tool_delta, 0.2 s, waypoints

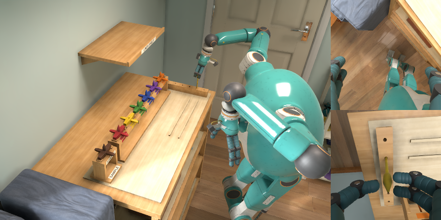R 233 928 1643, -20 98 6, -35 -1 -94, 19, tips 0 -18 129, 12 18 130, -12 18 130. L 241 771 846, 0 100 0, -39 0 92, 126, tips 0 75 145, 12 -74 147, -12 -74 147. Base. Camera 1063, 3 59 81, 100 -4 0

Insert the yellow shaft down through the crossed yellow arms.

R502500509500500500493t500502500i500495500m500495500 L500500500
